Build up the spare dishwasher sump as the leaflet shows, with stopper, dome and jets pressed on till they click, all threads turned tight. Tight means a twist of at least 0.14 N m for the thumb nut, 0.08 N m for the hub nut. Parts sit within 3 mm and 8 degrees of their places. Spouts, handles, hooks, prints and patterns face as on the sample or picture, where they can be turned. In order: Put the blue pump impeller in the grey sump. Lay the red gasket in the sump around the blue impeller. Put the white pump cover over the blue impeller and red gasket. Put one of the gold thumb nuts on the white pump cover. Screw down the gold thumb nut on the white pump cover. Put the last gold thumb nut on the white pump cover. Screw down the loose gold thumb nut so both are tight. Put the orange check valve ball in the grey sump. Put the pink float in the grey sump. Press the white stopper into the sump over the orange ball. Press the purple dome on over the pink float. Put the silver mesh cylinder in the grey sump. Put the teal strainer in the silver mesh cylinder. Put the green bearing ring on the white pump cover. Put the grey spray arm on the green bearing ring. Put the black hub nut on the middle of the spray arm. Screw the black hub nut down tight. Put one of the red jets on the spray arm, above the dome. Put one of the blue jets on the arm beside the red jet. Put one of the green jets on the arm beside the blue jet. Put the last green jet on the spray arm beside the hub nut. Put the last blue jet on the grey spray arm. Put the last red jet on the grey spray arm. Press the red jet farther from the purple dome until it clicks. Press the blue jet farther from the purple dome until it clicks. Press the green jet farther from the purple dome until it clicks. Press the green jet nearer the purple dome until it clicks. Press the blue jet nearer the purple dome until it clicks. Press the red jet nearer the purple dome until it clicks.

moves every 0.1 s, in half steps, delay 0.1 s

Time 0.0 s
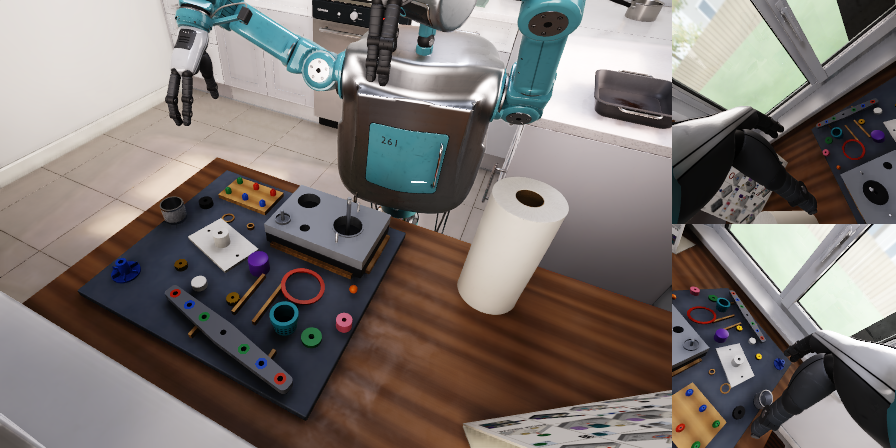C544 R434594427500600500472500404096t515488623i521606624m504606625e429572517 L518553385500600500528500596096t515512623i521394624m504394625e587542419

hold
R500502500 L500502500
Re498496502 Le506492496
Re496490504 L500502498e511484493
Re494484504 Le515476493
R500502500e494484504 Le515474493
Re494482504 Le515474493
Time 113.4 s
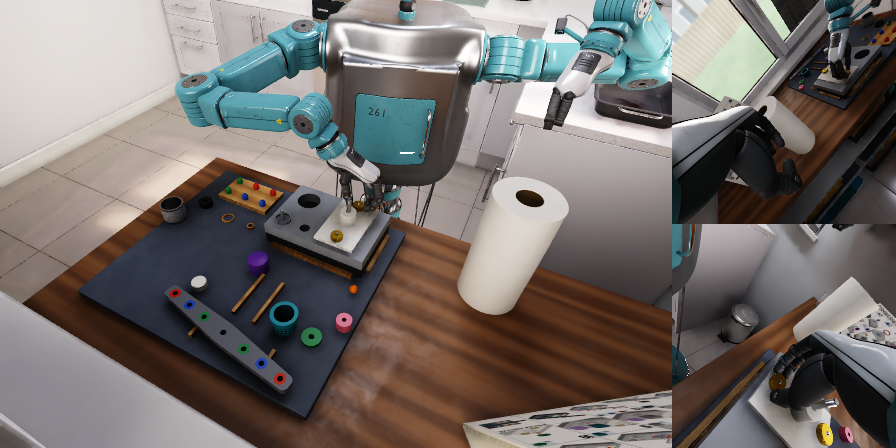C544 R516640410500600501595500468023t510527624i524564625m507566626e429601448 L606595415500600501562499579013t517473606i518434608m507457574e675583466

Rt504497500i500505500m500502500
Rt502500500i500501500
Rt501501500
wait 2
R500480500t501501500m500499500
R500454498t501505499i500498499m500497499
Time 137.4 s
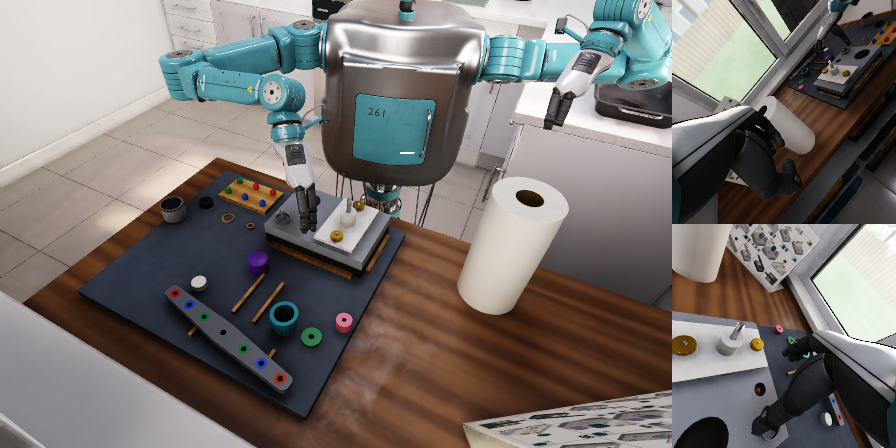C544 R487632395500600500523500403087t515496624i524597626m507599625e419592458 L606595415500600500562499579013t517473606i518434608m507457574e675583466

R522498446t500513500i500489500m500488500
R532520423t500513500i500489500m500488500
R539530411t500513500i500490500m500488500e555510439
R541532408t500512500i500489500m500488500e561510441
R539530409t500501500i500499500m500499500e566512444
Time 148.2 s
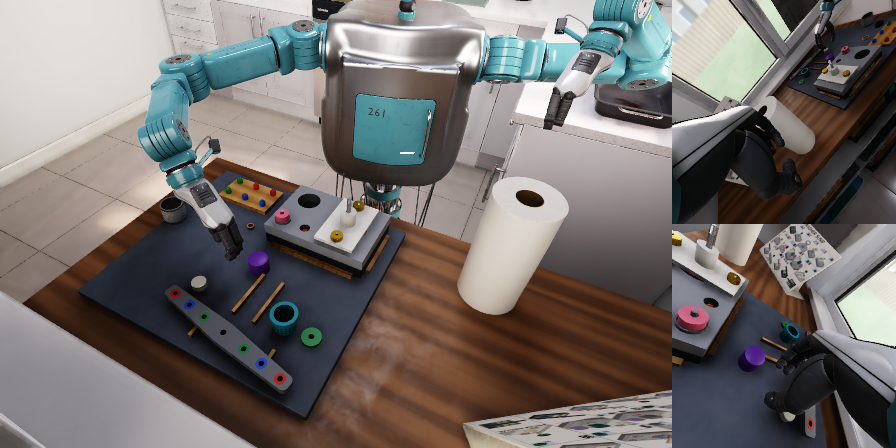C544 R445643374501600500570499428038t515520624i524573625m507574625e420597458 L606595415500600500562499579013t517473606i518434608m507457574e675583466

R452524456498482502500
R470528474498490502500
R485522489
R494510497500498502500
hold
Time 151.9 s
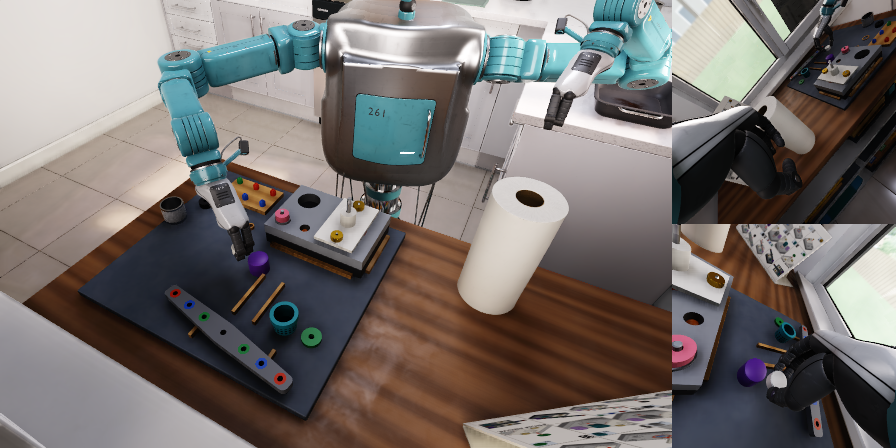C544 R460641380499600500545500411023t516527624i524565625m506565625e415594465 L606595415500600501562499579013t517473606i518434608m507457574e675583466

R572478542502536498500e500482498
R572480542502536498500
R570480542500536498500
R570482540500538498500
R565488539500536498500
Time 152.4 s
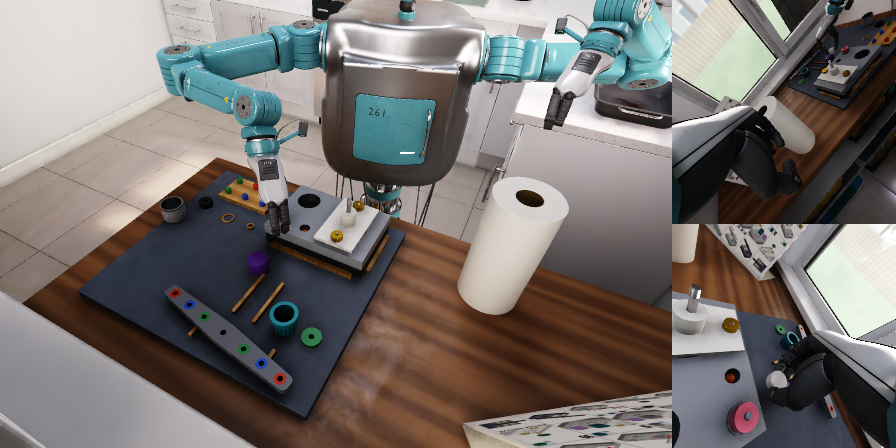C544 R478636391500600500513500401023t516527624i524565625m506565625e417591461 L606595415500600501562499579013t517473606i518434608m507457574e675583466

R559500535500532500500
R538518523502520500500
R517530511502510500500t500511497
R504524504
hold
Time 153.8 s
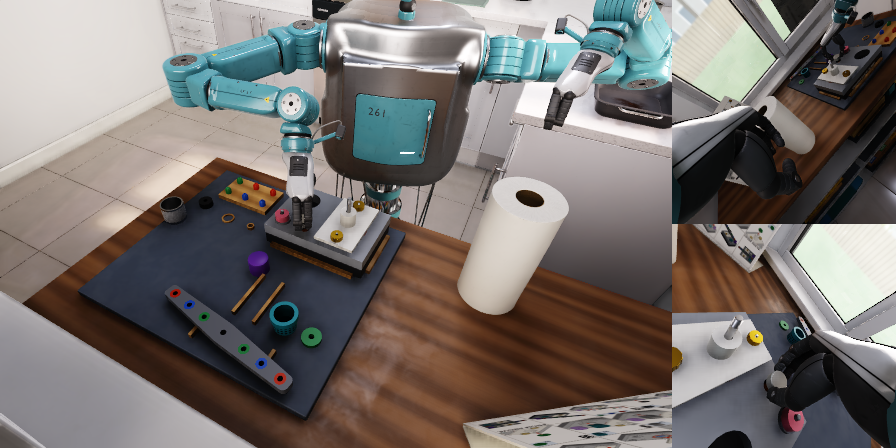C544 R487641396500600500497500400022t515527624i524565625m506565625e422594455 L606595415500600500562499579013t517473606i518434608m507457574e675583466

R500510498498498500500
R500512500
R500512502500500500500
R500514500
R500512500
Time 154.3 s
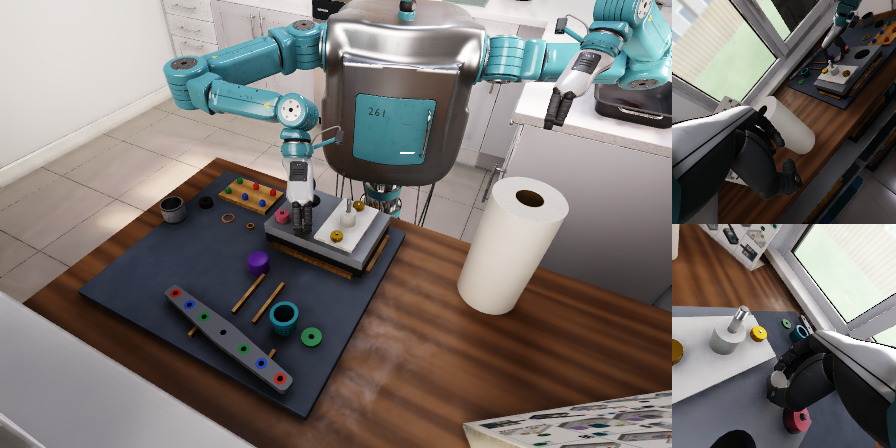C544 R487643396500600499498499400022t515527624i524564625m506565625e422595455 L606595416500600500562500579013t517473606i518434608m507457574e675583466

R500516500
R500520500
R500500498500500500500
hold
R500500498500500500500
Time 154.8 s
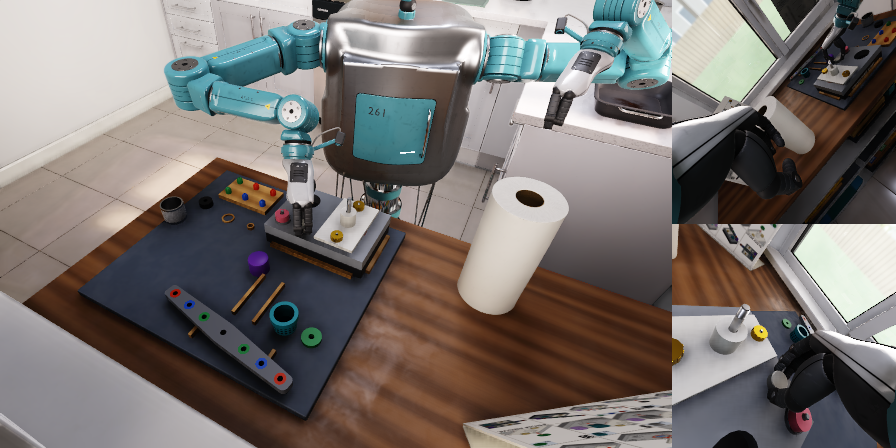C544 R487644396500600499498499400023t515526624i524564625m506564625e422596455 L606595416500600501562499579013t517473606i518434608m507457574e675583466

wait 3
Rt501509499i500497500m500497499
R500502500t500502500i500499500m500499500
Rt500499500i500501500m500501500
Rt500499500m500501500
Rt500498500i500502500m500502500
Rt500498500i500503500m500503500
Rt500495500i500506500m500507500
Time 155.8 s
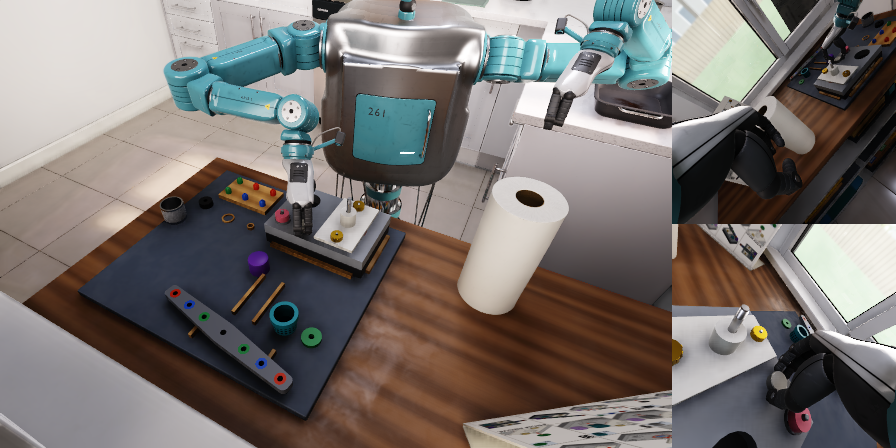C544 R487644396500600499498499400026t515524624i524565625m506566625e422596455 L606595415500600500562499579013t517473606i518434608m507457574e675583466

Rt500494500i500506500
Rt501494500
Rt501495500
Ri500501500
R500500500
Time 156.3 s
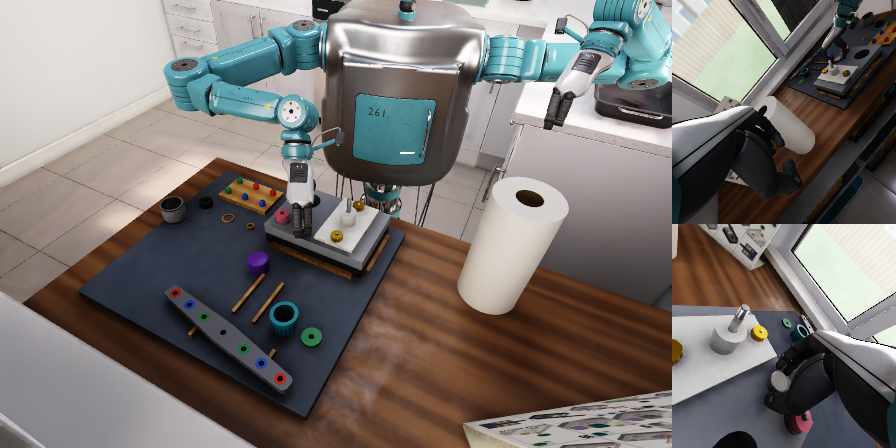C544 R487644396500600499498499400040t515518624i524572625m506573625e422596455 L606595415500600500562499579013t517473606i518434608m507457574e675583466

hold
Rt500502500
Rt500507500i500497500m500497500
Rt500512499i499495500m500496499
R498488500t500508499i500497500m500497499
R498470500t500498500i500504500m500504500
R487462489500508500500t500490501i500509500m501509501
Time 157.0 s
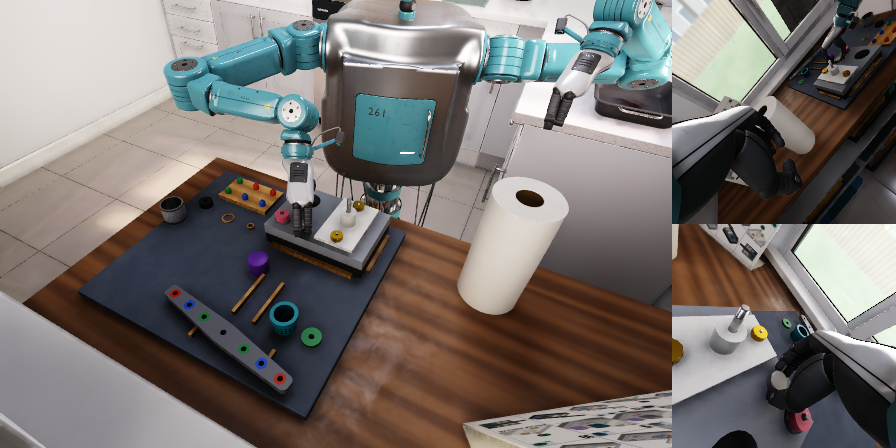C544 R487643396500600500498500400029t515525624i523569625m506569624e422595455 L606595415500600501562499579013t517473606i518434608m507457574e675583466

R468470475502522500500t500489501i500510500m501510501
R453484462502532500500i500506500
R446494458500536500500
R446500458500536500500
R446502456500536502500
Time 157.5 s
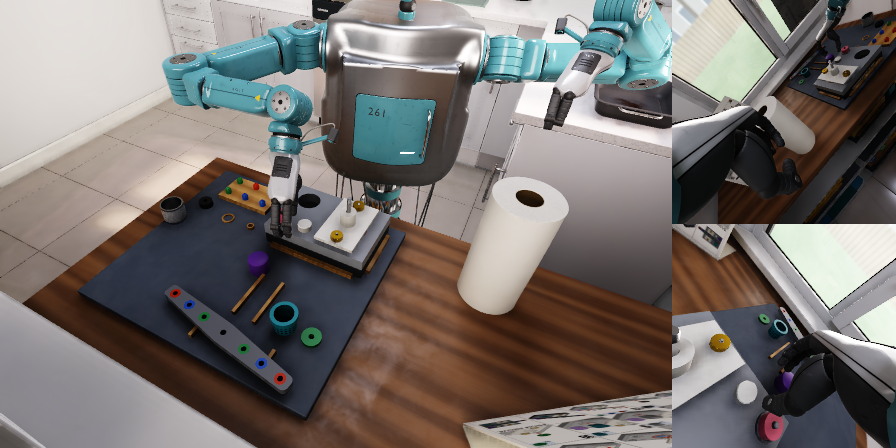C544 R477637388500600500474500403050t515515624i524579625m507580625e422593454 L606595415500600500562499579013t517473606i518434608m507457574e675583466

R446510458500536502500
R449522460500534500500e509502489
R462532471500526500500
R479536484498514500500
R494530495
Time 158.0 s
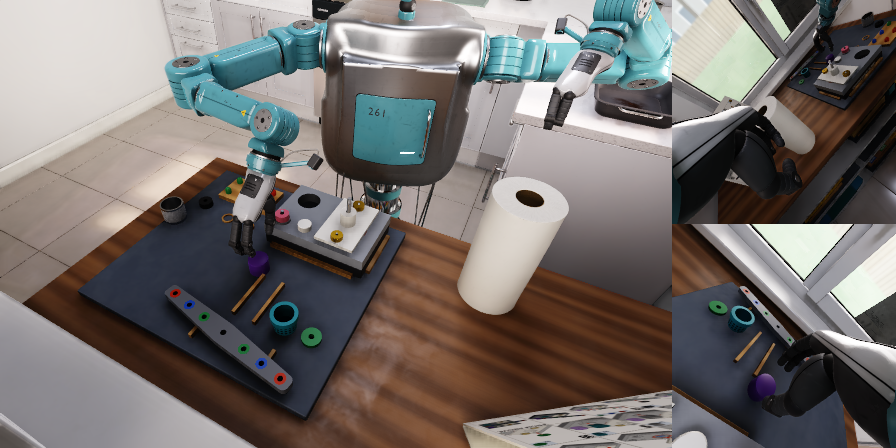C544 R465641379500600501450501414050t515514624i524580625m507580625e424593452 L606595415500600500562499579013t517473606i518434608m507457574e675583466

R498514498
hold
hold
hold
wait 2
R500510500
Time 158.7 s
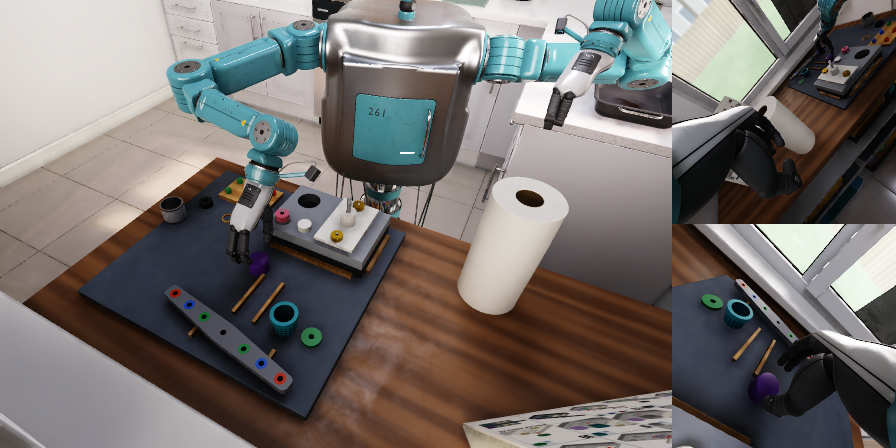C544 R464645378500600500448500415050t515514624i524580625m507580625e424595452 L606595415500600501562499579013t517473606i518434608m507457574e675583466

R500522500
R500530500500500502500
R500530500
R502528502
R502524500
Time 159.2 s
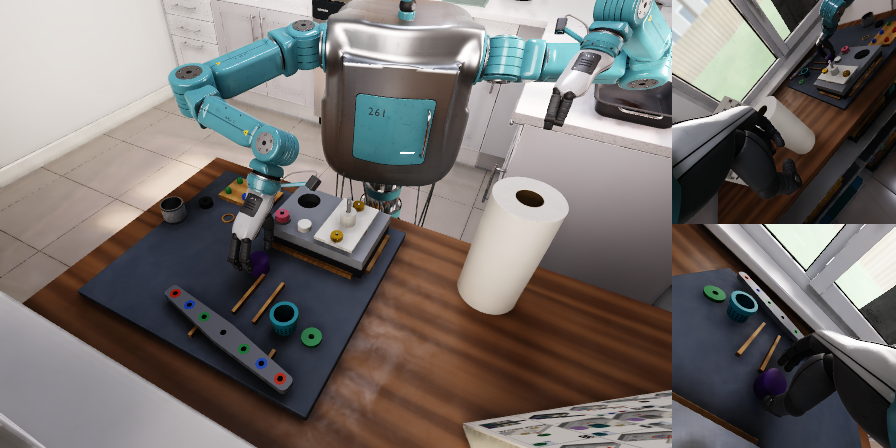C544 R464651378499600500448500415050t515514624i524580625m507580625e425598452 L606595415500600501562499579013t517473606i518434608m507457574e675583466

R500516500
hold
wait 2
Rt500506500i500495500m500495500
hold
Ri500495500m500495500
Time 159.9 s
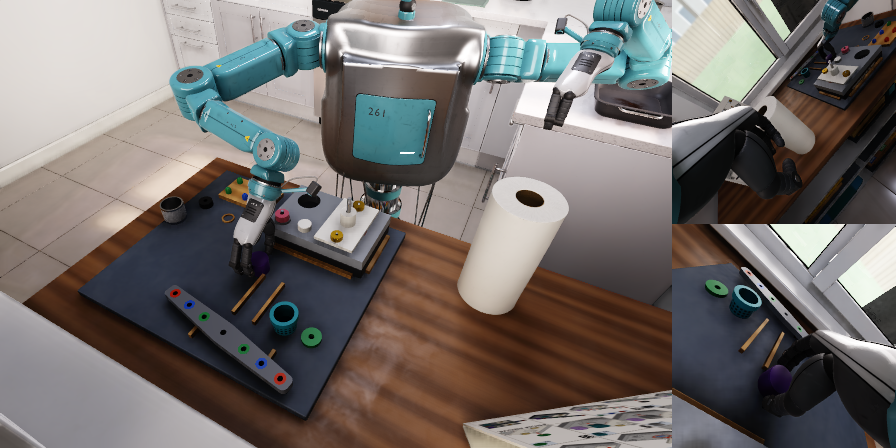C544 R464653378499600500448500415045t515517625i524577625m507577625e425600452 L606595415500600500562499579013t517473606i518434608m507457574e675583466

Rt500504500i500495500m500495500
Rt500504500i500495500m500495500
Rt500499500i500501500m500495500
Rt500504499i500499500m500498499
Rt500511498i500496499m499497498
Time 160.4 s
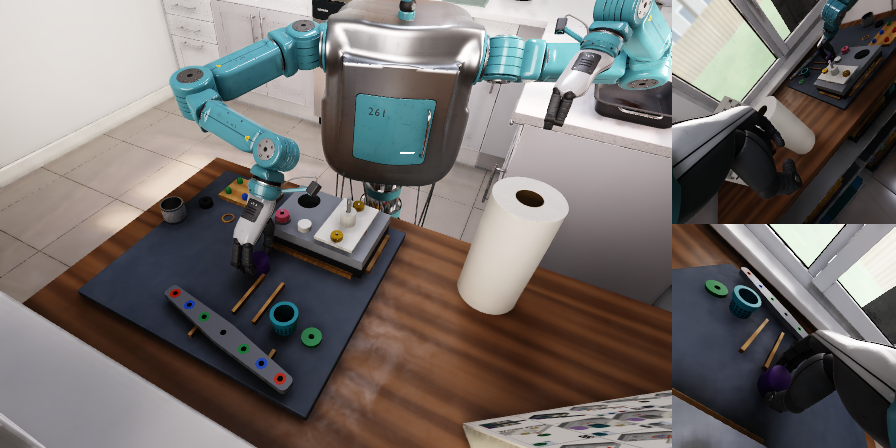C544 R464653378499600500448500415038t515519625i524573625m507572626e425600452 L606595415500600500562499579013t517473606i518434608m507457574e675583466

Rt501516497i499494499m499495498
Rt501511498i499495499m500495499
R502490502t501511498i499494499m500494499
R502472504500498500500
R507452517500490500500t501512498
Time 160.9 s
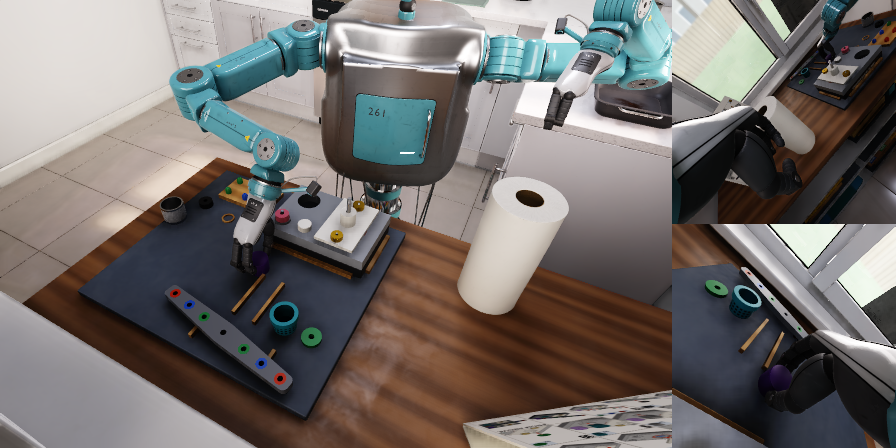C544 R464653378500600500448500415036t515522624i524572625m506572625e425599452 L606595415500600501562499579013t517473606i518434608m507457574e675583466

R515440537500478500500m500494498e476468524
R520432551500470500500e471464533
R523430556500466500500t501514497i500493499m500493498e471466536
R525430558500464500500t501515497
R525430558502462498500t501516497i499492499m500492498
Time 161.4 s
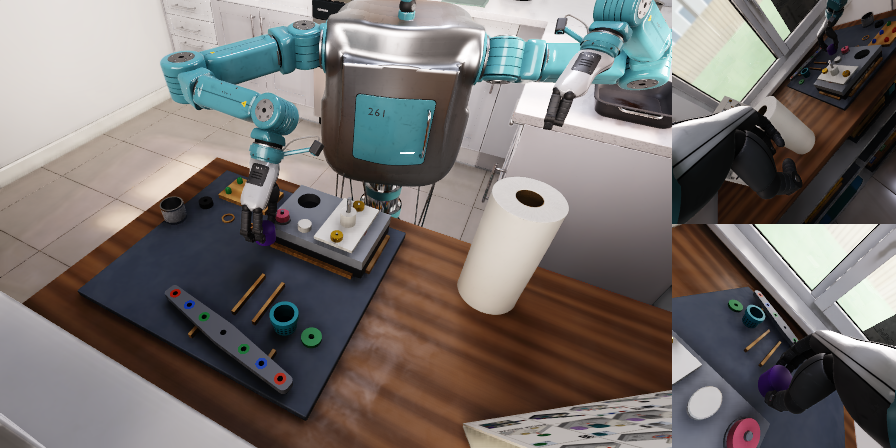C544 R468637388499600499466499406035t515521624i524572625m506572625e419592458 L606595415500600501562499579013t517473606i518434608m507457574e675583466

R525448556502464498500
R522476552502468500500
R517506539500476500500
R507526517500488500500
R502528504502496500500
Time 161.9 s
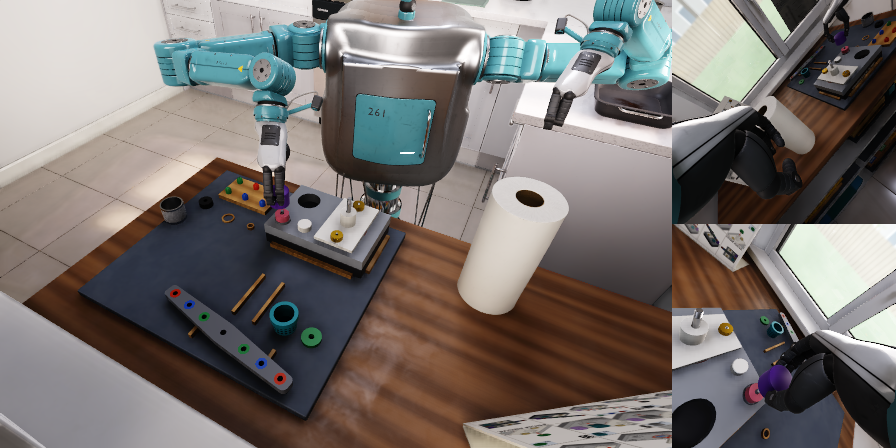C544 R474628402500600499496499400035t515522624i524572626m506572625e414589468 L606595415500600501562499579013t517473606i518434608m507457574e675583466

R500516500
hold
hold
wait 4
R500502500500500498500
hold
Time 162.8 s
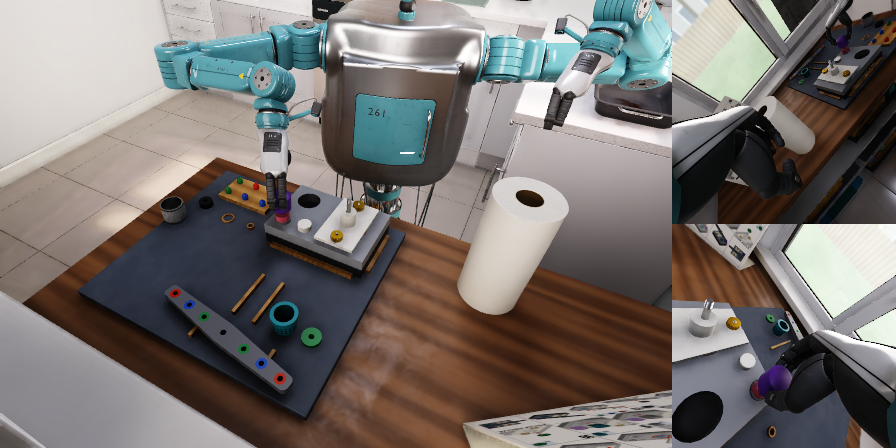C544 R475631402500600500497500400035t515522624i524572626m506572625e414590468 L606595415500600500562499579013t517473606i518434608m507457574e675583466

R500504500498498496500
R500504500498498496500
R500506502
R500508500500500498500
R500510500500500498500
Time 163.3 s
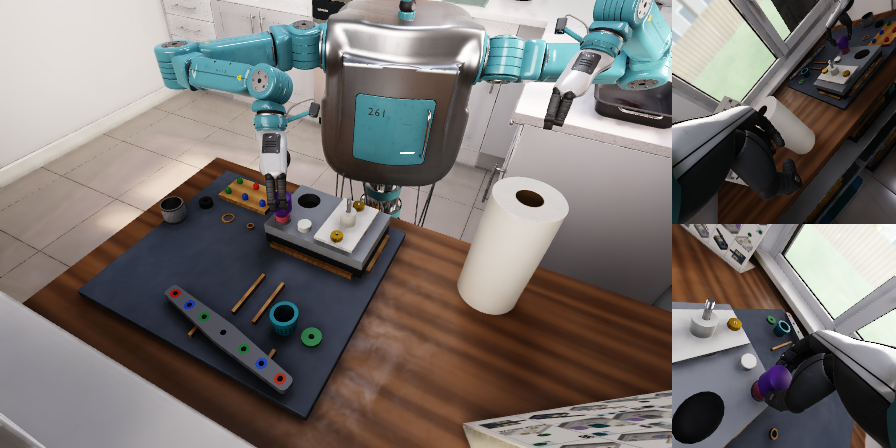C544 R475632402502600499498499400035t515522624i524572626m506572625e413591469 L606595415500600500562499579013t517473606i518434608m507457574e675583466

R498512500
R498512500
R500512500
R500512500
R500512500
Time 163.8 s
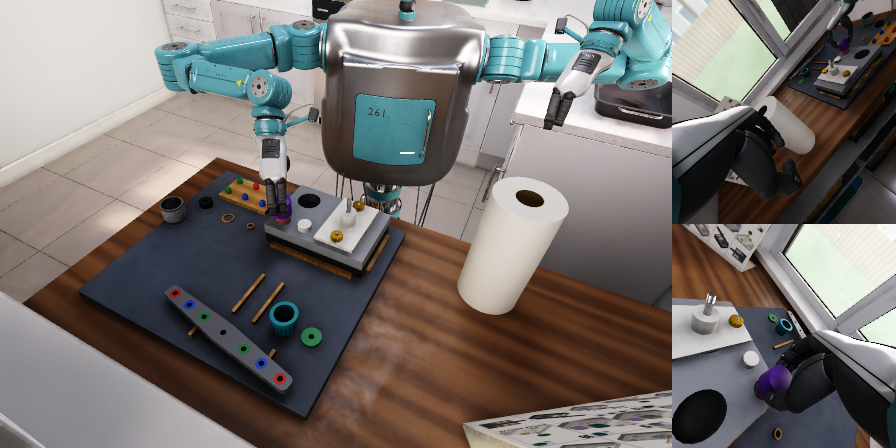C544 R475635402503600499498499400035t515522624i524572626m506572625e413592470 L606595415500600500562499579013t517473606i518434608m507457574e675583466

R500510500
R500510500
R500512500
R500512500
R500510500
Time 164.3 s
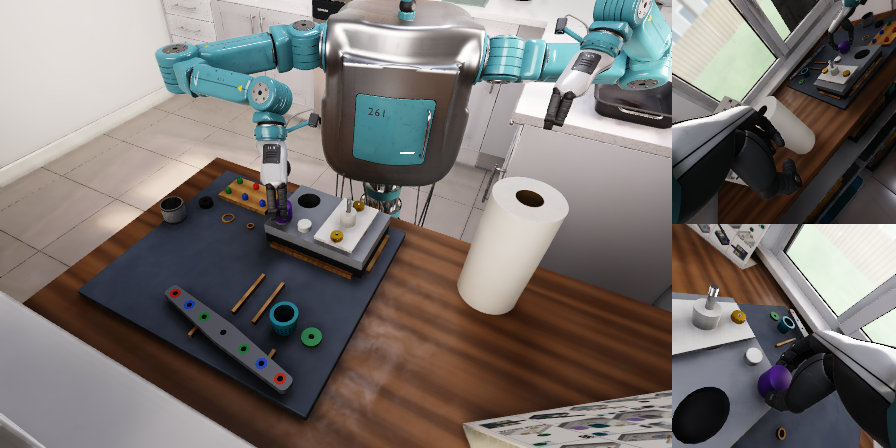C544 R474638402503600499498499400035t515522624i524572626m506572625e413593470 L606595415500600500562499579013t517473606i518434608m507457574e675583466

R500510500
R500512500
R500512500
R500514500
R500518500
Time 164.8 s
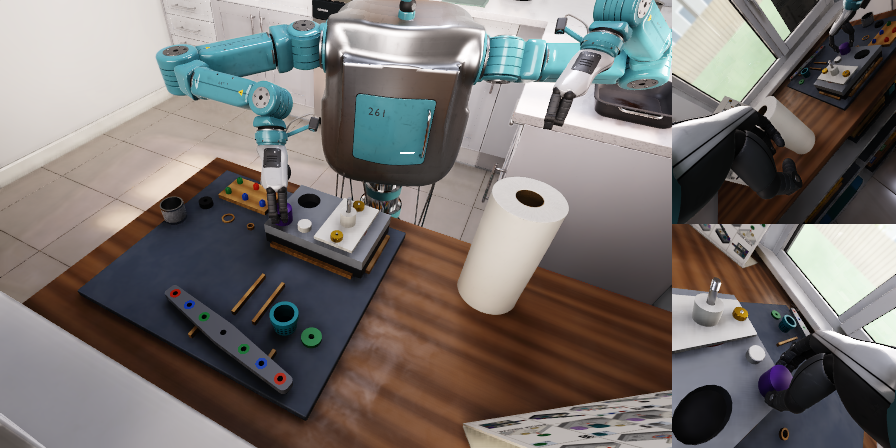C544 R475640402503600498498498400035t515522624i524572626m506572625e413594470 L606595416500600500562500579013t517473606i518434608m507457574e675583466

R498522500
R498500500
hold
R500500498500500500500
Rt502516496i499493498m500494498
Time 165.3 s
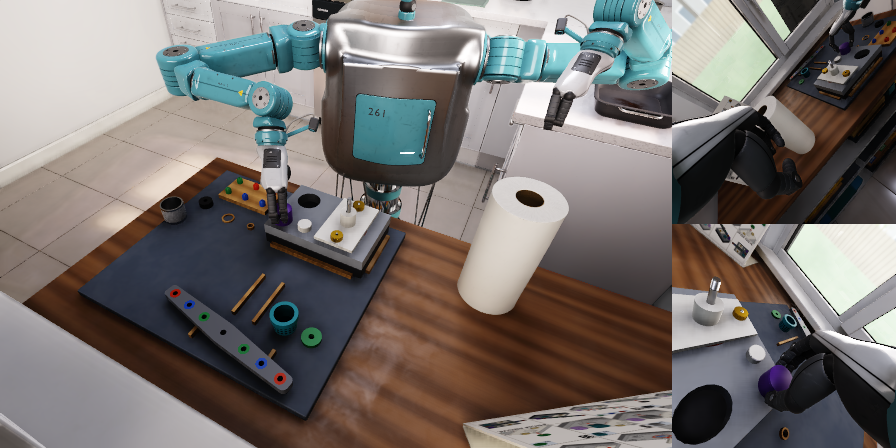C544 R475640402503600499498499400035t515521625i524571626m506571625e413594470 L606595415500600501562499579013t517473606i518434608m507457574e675583466

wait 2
Rt501509498i499496499m500496499
R500500500t500501500i500499500m500499500
Rt500499500i500501500m500501500
Rt500499500i500502500m500502500
Rt500499500i500502500m500502500
Rt500498500i500503500m500503500
Rt500494500i500506500m500506500
Rt500495500
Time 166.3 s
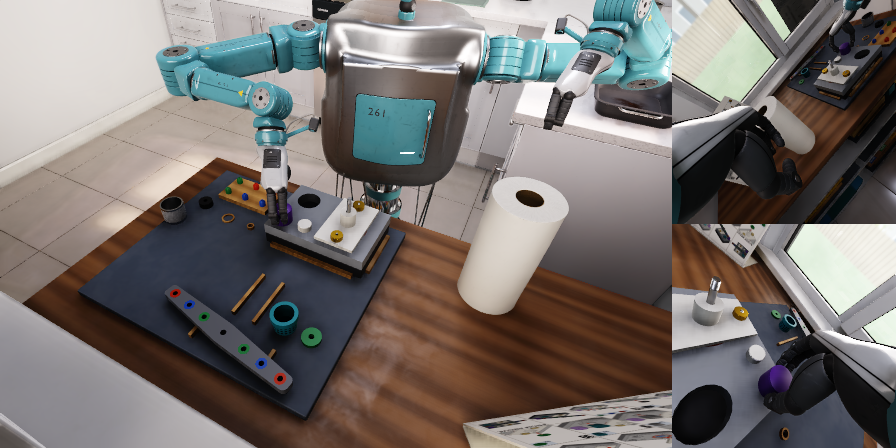C544 R474640402503600498498498400044t515517624i524576625m507576625e413594470 L606595415500600500562499579013t517473606i518434608m507457574e675583466

Rt500497500
hold
hold
Rt500501500
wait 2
R500480500t500495500i500505500m500505500
R494460500
R470458506500498500500
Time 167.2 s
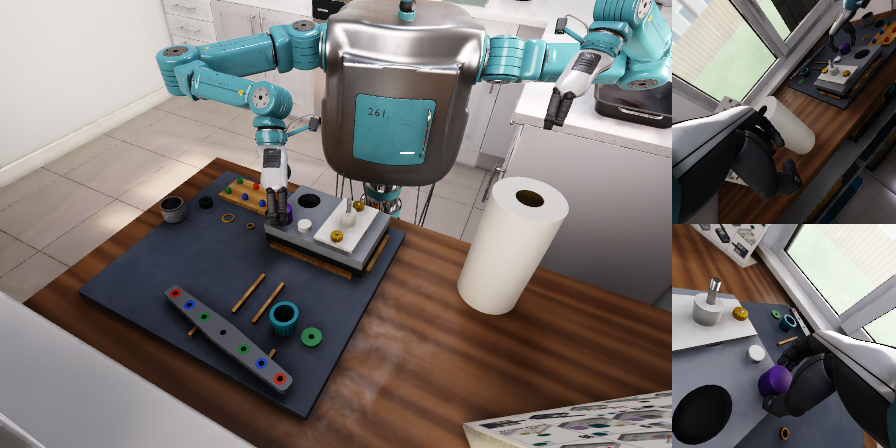C544 R474638402503600498498498400054t515512624i524582625m507582625e413593470 L606595415500600501562499579013t517473606i518434608m507457574e675583466

R439470513502496500500
R413488519502494502500
R399504520500494502500
R395514521500494502500
R393516523502494502500
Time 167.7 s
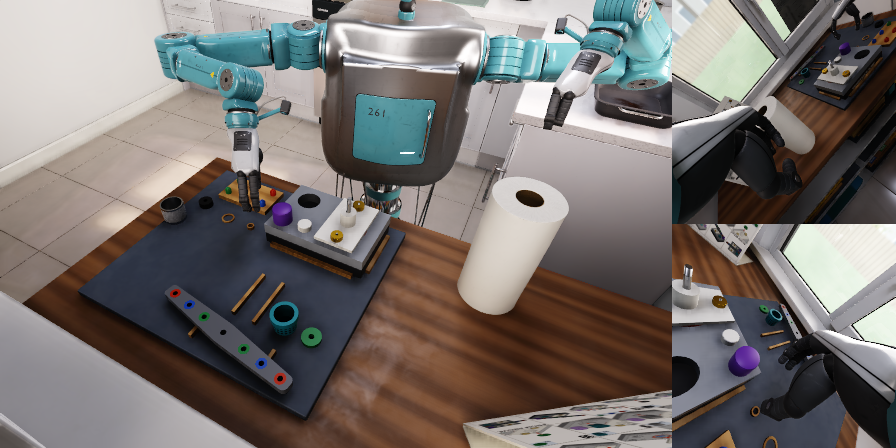C544 R455633406503600499502499400059t515510624i524584625m507584625e407590491 L606595415500600501562500579013t517473606i518434608m507457574e675583466

R393514523502494502500
R393514523500494502500
R393514523500494502500
R393514523500494502500
R397512520500494502500
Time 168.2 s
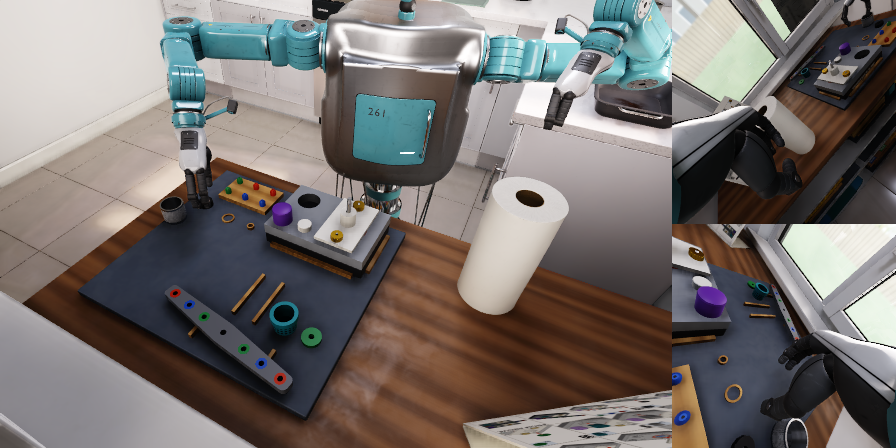C544 R430637412502600500507500400059t515510624i524584625m507584625e407588506 L606595415500600500562500579013t517473606i518434608m507457574e675583466

R407514518
R433520513502496502500
R463526509
R484518503
hold
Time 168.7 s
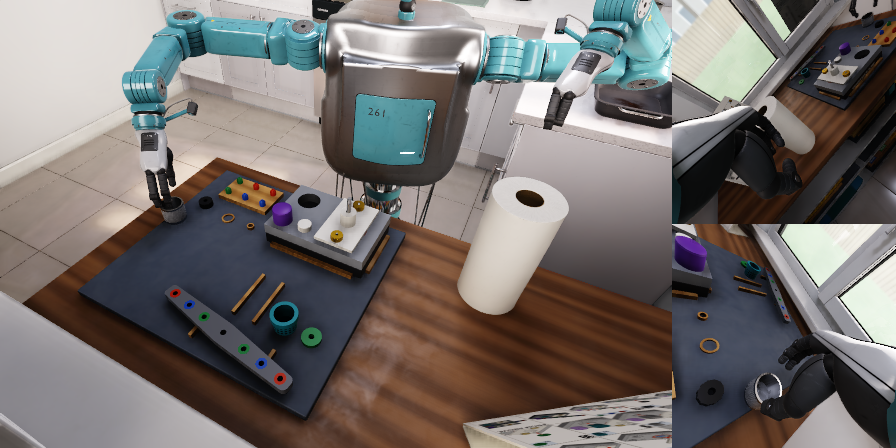C544 R410642416501600501511501401059t515510624i524584625m507584625e408587511 L606595415500600500562500579013t517473606i518434608m507457574e675583466

hold
hold
hold
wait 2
R502516500498500502500
R502532500
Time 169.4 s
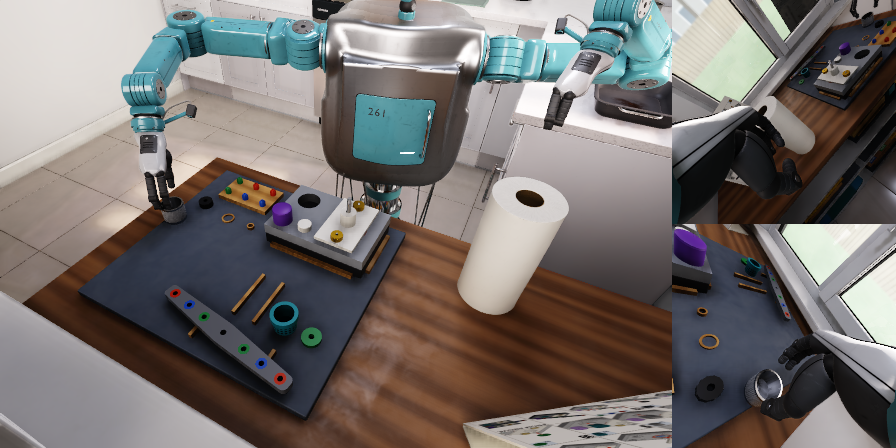C544 R409643416500600500511500401059t515510624i524584625m507584625e408587511 L606595415500600500562499579013t517473606i518434608m507457574e675583466

R500538500
R500532500
R500520500
hold
R500500500
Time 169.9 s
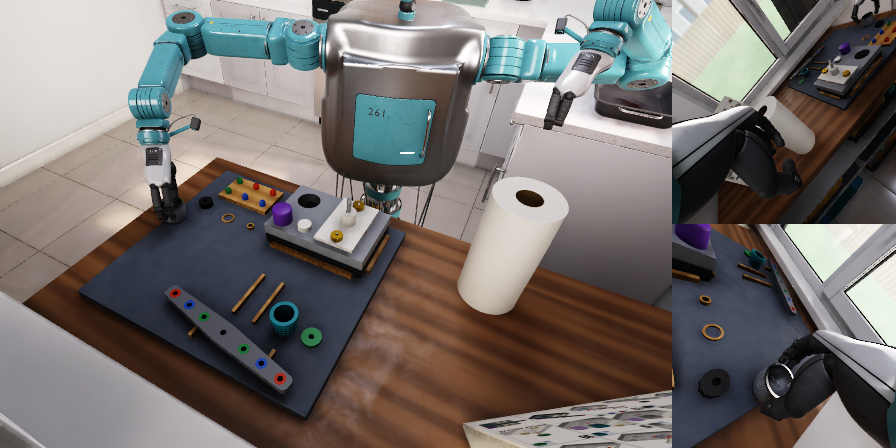C544 R409650416500600500511500401059t515510624i524584625m507584625e408588511 L606595415500600501562499579013t517473606i518434608m507457574e675583466

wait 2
Rt500506500i500495500m500495500
hold
Rt500506500i500495500m500495500
Rt500504500i500495500m500495500
Rt500504500i500495500m500495500
Rt500499500i500495500m499500500
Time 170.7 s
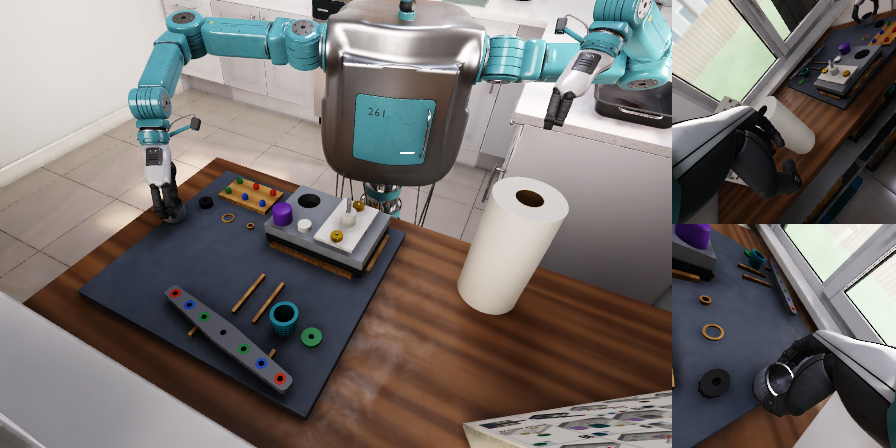C544 R409650416500600500511500401047t515515625i524577625m507578625e408588511 L606595415500600500562499579013t517473606i518434608m507457574e675583466

Rt500503500i500499500m500499500
Rt501508499i500498500m500497499
Rt501514498i499496499m500494498
Rt501512498
R504490500t501513498i499494499m500493499
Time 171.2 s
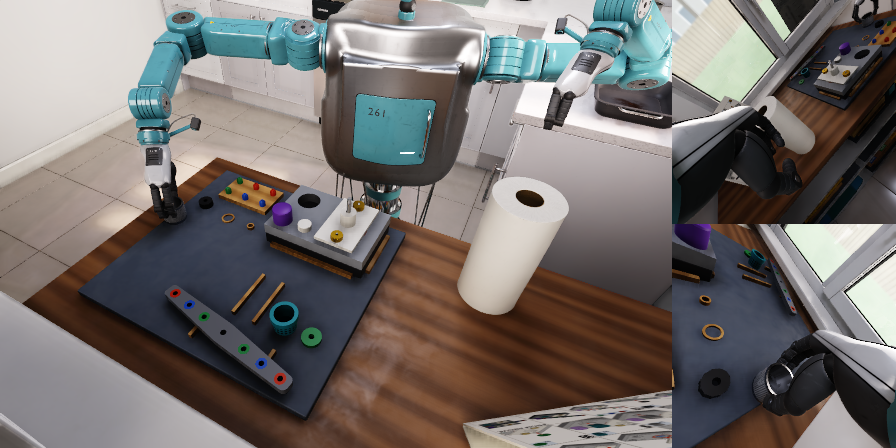C544 R409650416500600500511500401045t515517624i524576626m506577625e408588511 L606595415500600501562499579013t517473606i518434608m507457574e675583466

R510474501500498500500
R534466501500490500500
R568468502500480500500
R593474504500474500500
R603476506500470500500
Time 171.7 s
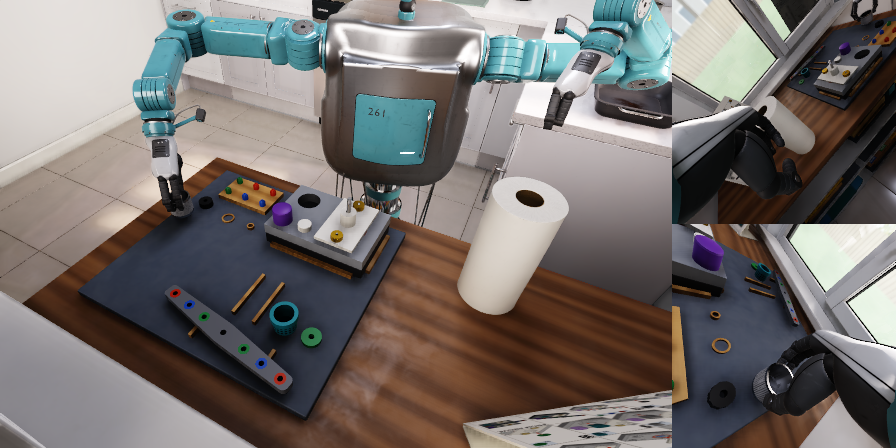C544 R419643417499600500520500402044t515517624i524576625m506577625e408587511 L606595415500600500562499579013t517473606i518434608m507457574e675583466

R607476503500470500500
R607476503500470498500
R607478503500470498500
R607476503500470498500
R607476503500468500500
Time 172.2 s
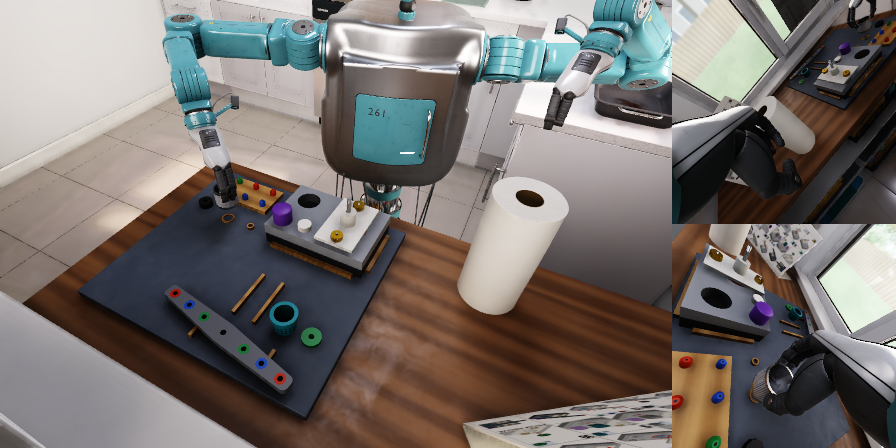C544 R444638417500600499543500410044t515517624i524576625m506577625e407588506 L606595415500600501562499579013t517473606i518434608m507457574e675583466

R607476505502468500500e501504438 Le500500500
R607476503502470500500
R605476504500470500500
R603484506500470498500
R597490504500472498500
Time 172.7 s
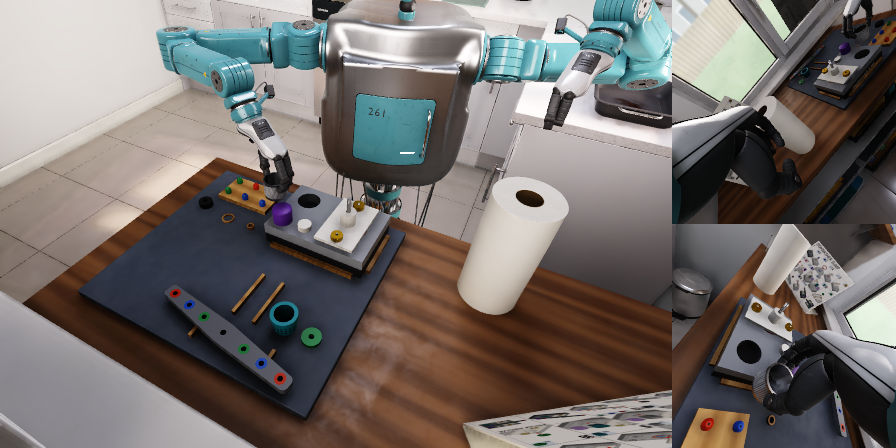C544 R472632418499600500567501426044t515517624i524576625m506577625e408590488 L606595415500600501562499579013t517473606i518434608m507457574e675583466

R576506502500478498500
R542524501
R514528501500496500500
R500516502
hold
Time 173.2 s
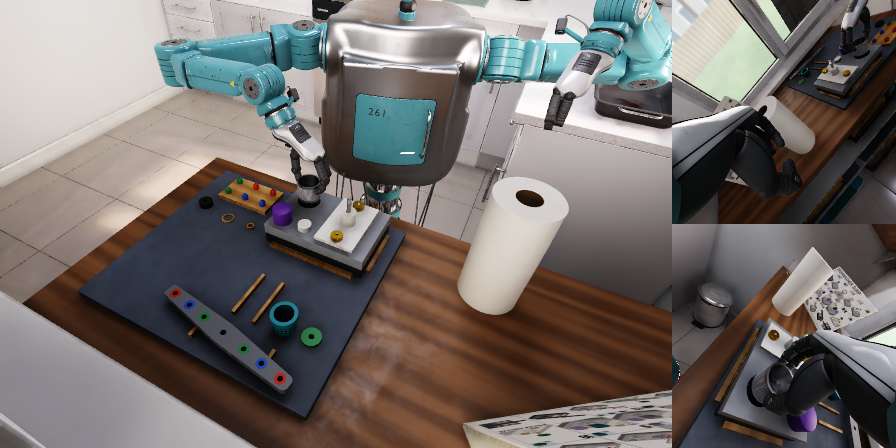C544 R488634419499600500578500437044t515517624i524576625m506577626e411592475 L606595415500600500562499579013t517473606i518434608m507457574e675583466

hold
R500500500
Rt500512498
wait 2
R500502500
R500506500498500500500
R500510500
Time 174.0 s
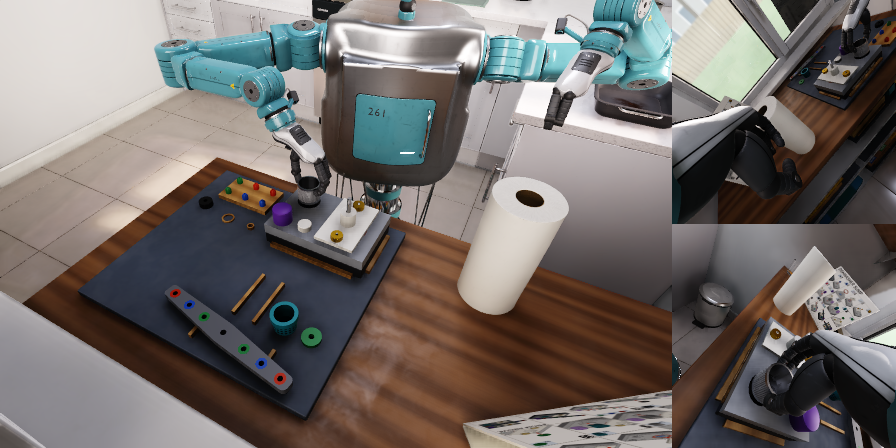C544 R488635419499600499578500437044t515517624i524576625m506577626e411592476 L606595415500600500562499579013t517473606i518434608m507457574e675583466

R500510500498500500500
R500510500
R498510502
R500512502
R500512500
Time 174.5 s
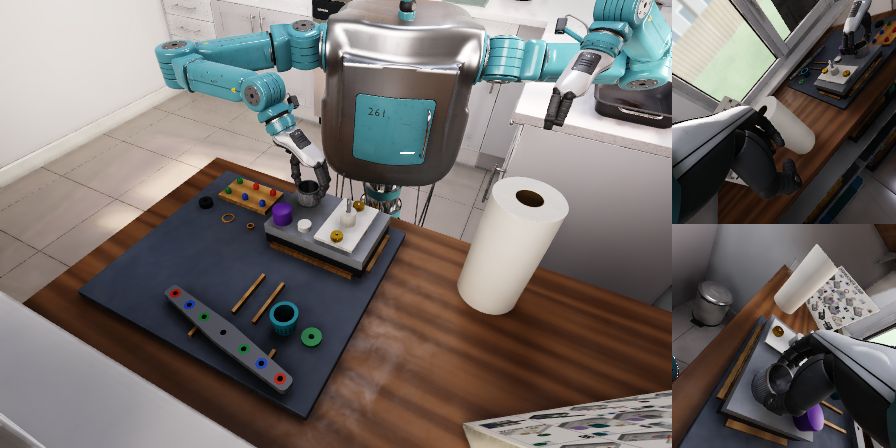C544 R488638419499600498578499437044t515517624i524576625m506577626e411593476 L606595415500600500562499579013t517473606i518434608m507457574e675583466

R500510500e500496500
R500510500
R500510500
R500512500
R500510500
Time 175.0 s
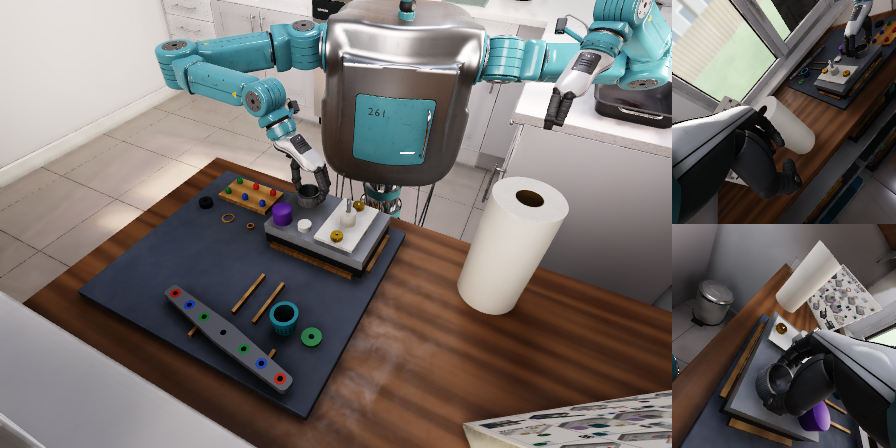C544 R488641419499600498578499437044t515517624i524576625m506577626e411593476 L606595415500600501562499579013t517473606i518434608m507457574e675583466

R500510500
R500508500
hold
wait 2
Rt500506499i500497500m500496499
Rt500499500i500499500m500499500
